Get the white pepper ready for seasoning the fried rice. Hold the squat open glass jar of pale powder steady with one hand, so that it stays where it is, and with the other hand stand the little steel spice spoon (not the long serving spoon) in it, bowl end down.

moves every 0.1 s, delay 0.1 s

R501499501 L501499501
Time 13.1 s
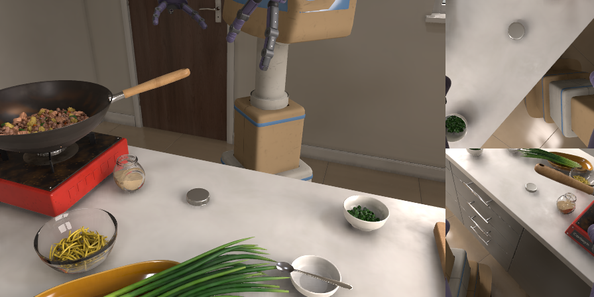C529 R468553535526544414408485464126t500426646i500574647e458539646 L511545426466594498463489592126t500575646i500426647e587468417

R501500501 L501500501
R501503501e500504500 L501503501e499504500
R501507501e499509500 L501507501e499510500
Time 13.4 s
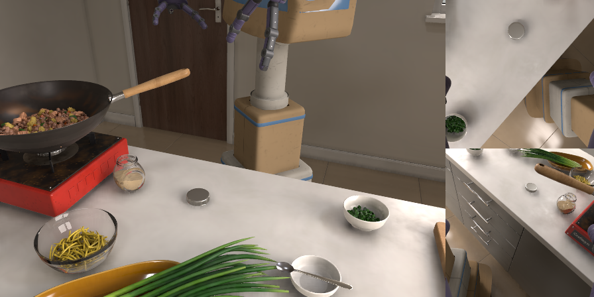C529 R468554535526544414408485464126t500426646i500574647e458539646 L510546426466594498463489592126t500575646i500426647e587468417

R501512501e499513500 L501512501e500514500
R501516501e499517500 L501515501e499518500
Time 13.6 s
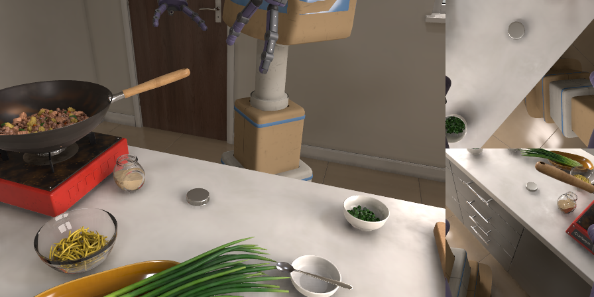C529 R468555535526544414408485464126t500426646i500574647e458541646 L510547426466594498463489592126t500575646i500426647e587470417

R501520501e500521500 L501519501e499521499
R501524501e501523500 L501524501e499524498
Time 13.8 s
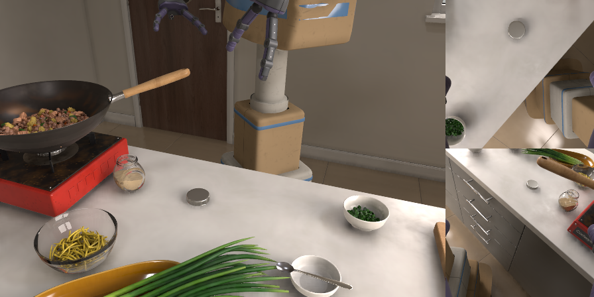C529 R468559535526544414408485464126t500426646i500574647e458544646 L510551426466594498463489592126t500575646i500426647e587474417

R501526501e502524500 L502527501e498525497
R500524501e501523500 L502523501e498523498
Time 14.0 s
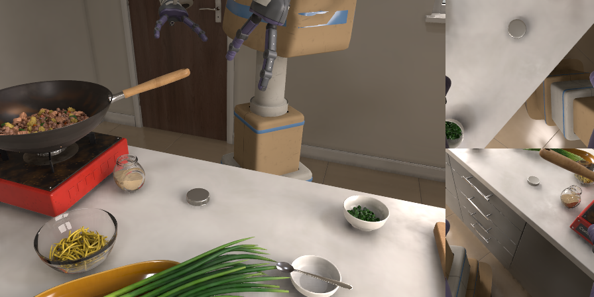C529 R468564535526544414408485464126t500426646i500574647e458549646 L510556426466594498463489592126t500575646i500426647e586479416

R501521501e500521500 L501520501e499521499
R501519501e499520500 L501518501e499520500
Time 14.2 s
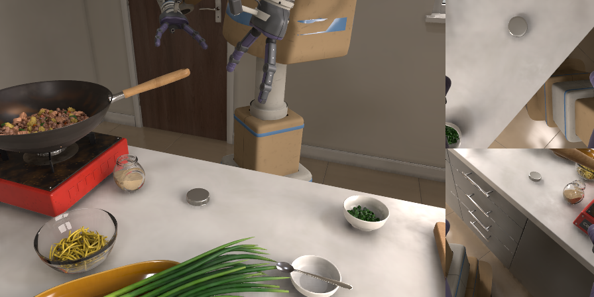C529 R468570535526544414408486464126t500426646i500574647e458554647 L511562426466594498463489592126t500575646i500426647e586484416

R501520501e500521500 L501520501e499521500
R501519501e499521499 L501519501e499521500
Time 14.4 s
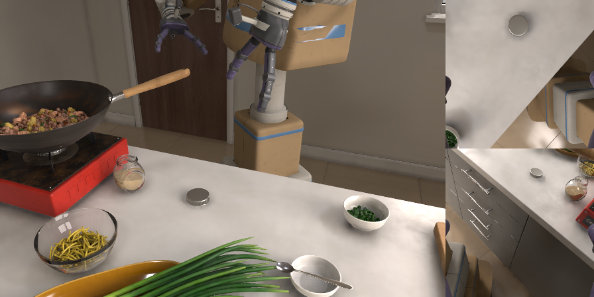C529 R468574535526544414408485464126t500426646i500574647e458558647 L511566426466594498463489592126t500575646i500426647e586488416

R501520501e499521500 L501520501e499521500
R501521501e500522500 L501521501e499522499
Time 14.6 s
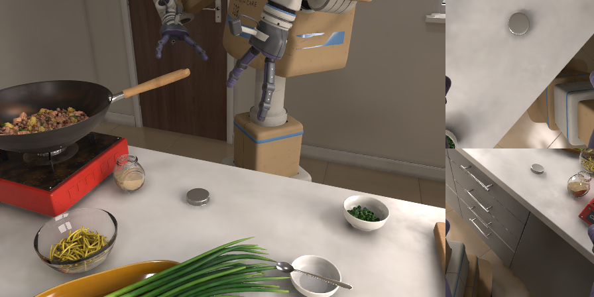C529 R468579535526544414408485464126t500426646i500574647e458563647 L511570427466594498463489592126t500575646i500426647e586493416

R500521501e500522500 L501520501e499522499
R500519501e499521499 L501518501e499521500
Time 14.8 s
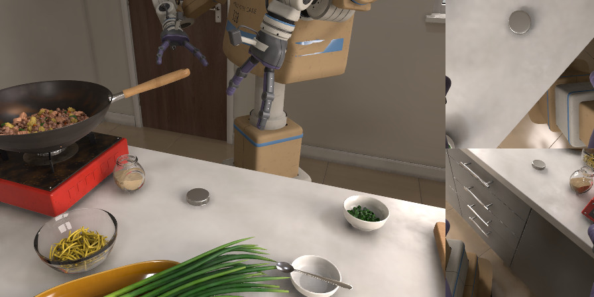C529 R468583535526544414408485464126t500426646i500574647e458567647 L511575427466594498463489592126t500575646i500426647e586498416

R501520501e499521500 L501520501e499521500
R501520501e499521500 L501521501e499522500
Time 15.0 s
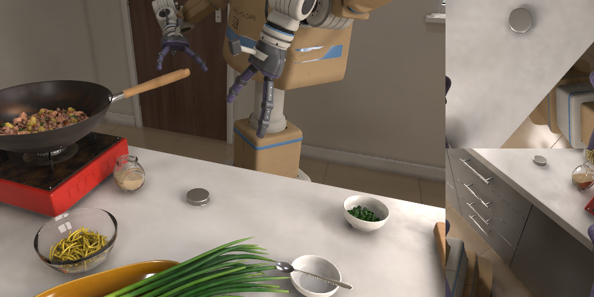C529 R468588535526544414408485464126t500426646i500574647e458572647 L511579426466594498463489592126t500575646i500426647e586502416

R501521501e499522500 L501521501e499522499
R501520501e499522499 L501519501e499522499
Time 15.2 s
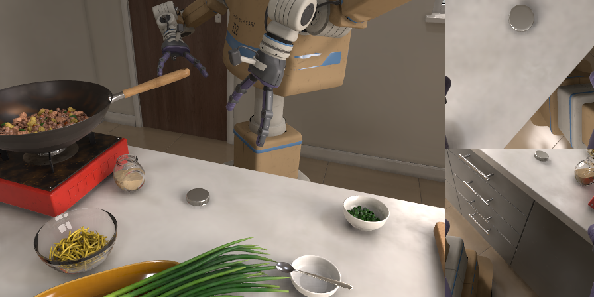C529 R468592535526544414408485464126t500426646i500574647e458576647 L511584426466594498463489592126t500575646i500426647e586507416

R501520501e500522499 L501520501e499522499
R501519501e499521500 L501519501e499521500
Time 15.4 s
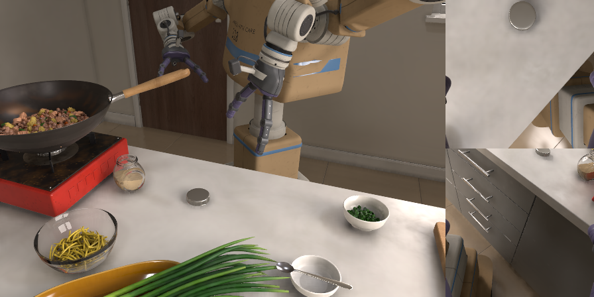C529 R468597535526544414408485464126t500426646i500574647e458581647 L511589427466594498463489592126t500575646i500426647e586512415

R501520501e499521500 L501520501e499521500
R501520501e499521500 L501520500e499522500
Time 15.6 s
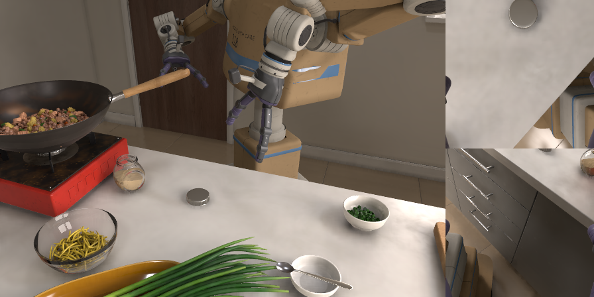C529 R468601535526544414408485464126t500426646i500574647e458585647 L511593427466594498463489592126t500575646i500426647e586516415

R501520501e499522499 L501520501e499522499
R501520500e499521499 L501520501e499522499
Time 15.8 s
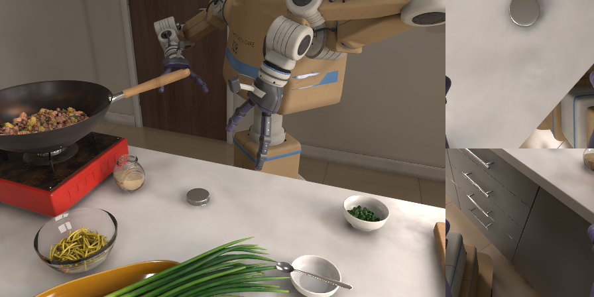C529 R468606535526544414408485464126t500426646i500574647e458590647 L511598426466594498463489592126t500575646i500426647e586521415

R501520500e499521499 L501519501e499517502
R500519501e498520500 L501519501e499509506
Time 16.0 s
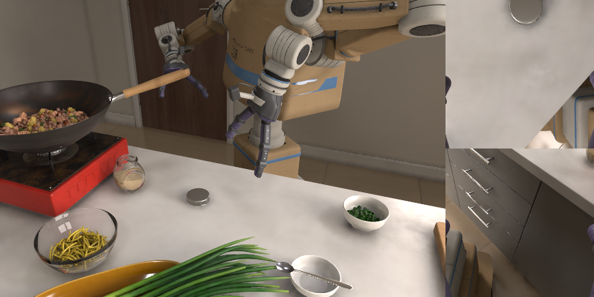C529 R468610535526544414408485464126t500426646i500574647e458594647 L511602427466594498463489592126t500575646i500426647e586526415

R500519501e498520500 L501519501e499500512
R501519501e499521500 L501519501e497492518
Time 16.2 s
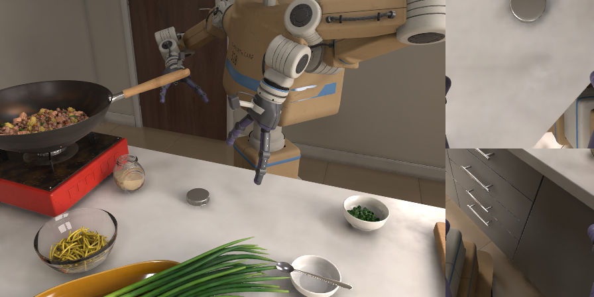C529 R468614535526544414408485464126t500426646i500574647e457598647 L510606427466594498463489592126t500575646i500426647e586528416

R501519501e499521500 L501518501e494485524
R501516501e498519500 L501515501e491482529
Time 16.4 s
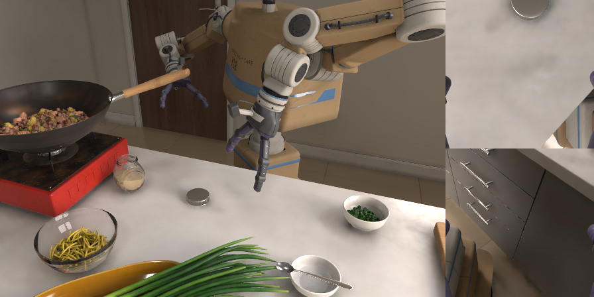C529 R468619535526544414408485464126t500426646i500574647e457602647 L510611427467594498463489592126t500575646i500426647e586526420

R500513501e496517499 L501512500e490484532
R500508501e497511499 L501507500e488485528
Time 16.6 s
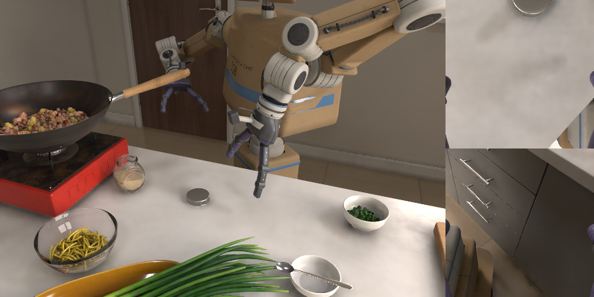C529 R468622535526544414408485464126t500426646i500574647e457606647 L511614427467594498463489592126t500575646i500426647e584522426

R501503501e499505500 L501503501e489486520
L501500501e491490510
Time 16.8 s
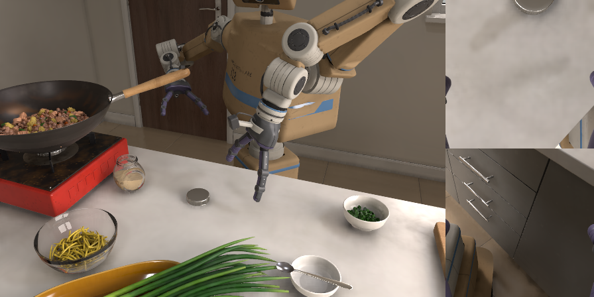C529 R468625535526544414408486464126t500426646i500574647e456609647 L510616426467594498463489592126t500575646i500426647e582519432

Le496497502
L501499500
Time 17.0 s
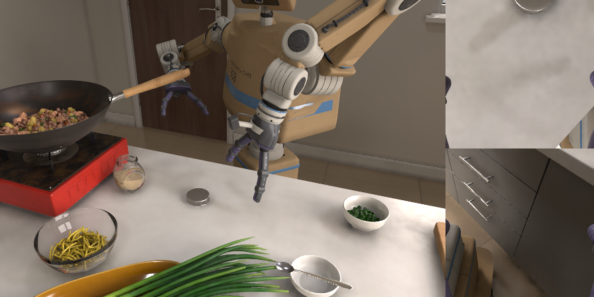C529 R468625535526544414408485464126t500426646i500574647e456609647 L510616427466594498463489592126t500575646i500426647e580517435

hold
Rt500502500i500498500 Lt500498500i500502500
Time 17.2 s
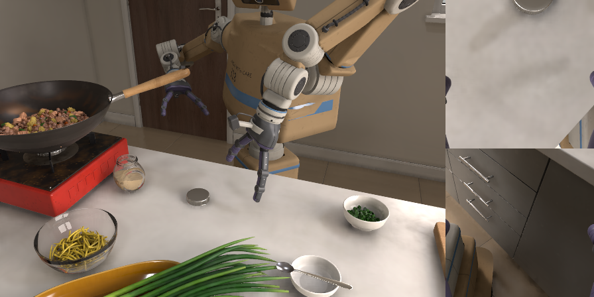C529 R468625535526544414408485464126t500426646i500574647e456609647 L510616427466594498463489592126t500575646i500426647e580517435

R500498496499501500500t500512500i500488500 L503499497501498500500t500488500i500512500
R499496490498503500500 L505498494502494501500t500488500i500512500e510507496
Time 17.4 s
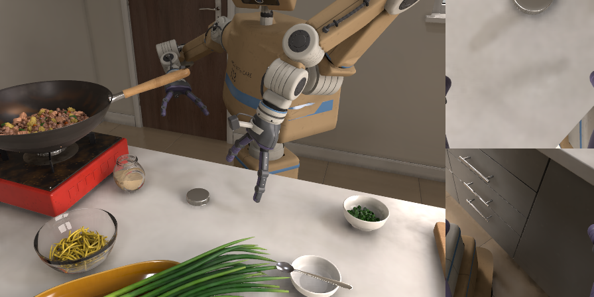C529 R468625535526544414408485464126t500426646i500573647e456609647 L511616427466594498463489592126t500574646i500427647e580517435

R498494482498506499500t500510499i500489499 L509496489504490502500t500490500i500511500e518513493
R498493475497508498500t500507499i500490499 L512495485506488502500t500493500i500511500e524518491
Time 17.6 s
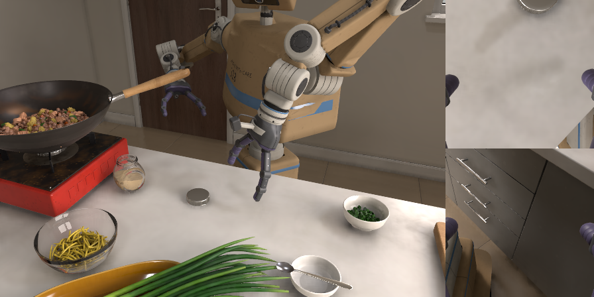C529 R468624533525543413407485466112t500436647i500564647e455611645 L511616425466594498460487591112t500565646i500436647e582518435

R497491470496509498500t500506500i500489500 L514495481507485502500t500494500i500511500e525520491
R496491468496509499500t500505500i500489500 L514495479507483502500t500495500i500511500e524521493
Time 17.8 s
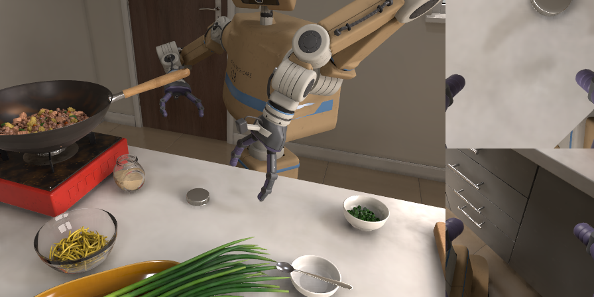C529 R467623528521541411405486471102t500440646i500558647e454614640 L514615422464593499452483586102t500560646i500441647e587521433

R496490467495510499500t500506500i500494500 L514495480507483503500t500494500i500511500e522519496
R496490467495510498500t500507500i500496500 L515495480507483503500t500493500i500511500e519515499
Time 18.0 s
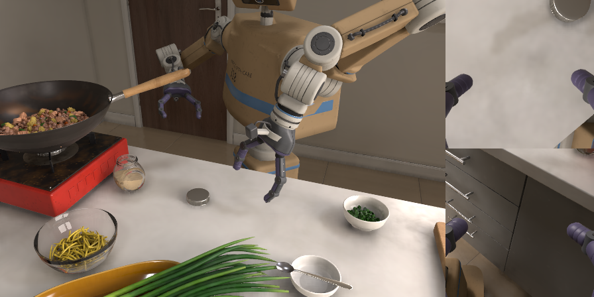C529 R466621521516538409403486478091t500444646i500551647e452617634 L516614418463593500442477579091t500556646i500449647e593526432

R496490467495511498500t500502500i500497500 L516494480507483502500t500492500i500511500e514510502
R496490467496510498500t500507501i500482499 L515494480507483502500t500492500i500512500e510506504
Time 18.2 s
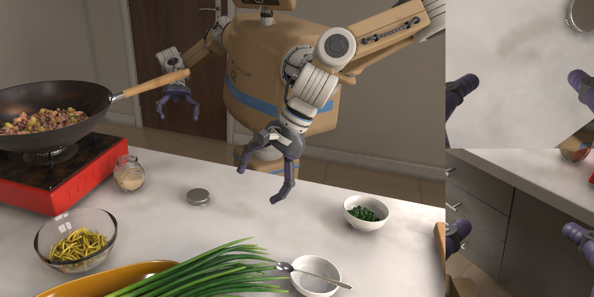C529 R465619514510535407402487485084t500448646i500549646e452621626 L519614413461592500434471569081t500552647i500455647e598530432

R496491467496510498500t500502500i500499500 L514494480507483502500t500492500i500512500
R495490467496510499500t500503500 L515493479507483502500t500492500i500512500
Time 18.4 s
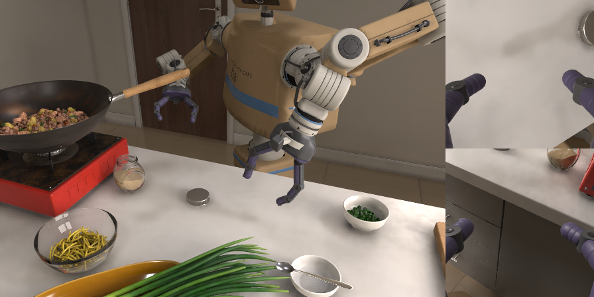C529 R463617506503532405401488492078t500449646i500544646e452624618 L522613409459591500426467559069t500547646i500461647e600531433

R496490467496510499500 L515493479507482502500t500493500i500512500
R496490467495509499500 L516494479507482503500t500489500i500506500
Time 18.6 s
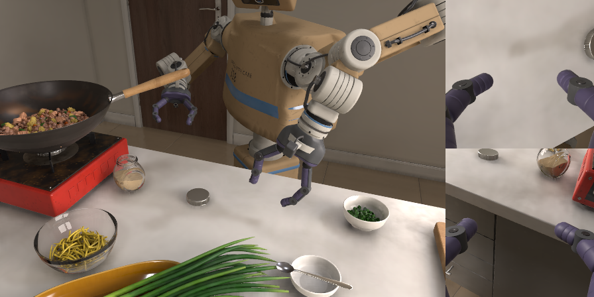C529 R462615499497529404401489500075t500452646i500543647e453627610 L525612404458591500420463548057t500542646i500469647e602532433

R496490468495509498500 L515494480507483503500t500488500i500506500
R495490468496509498500 L515493480507483502500t500488500
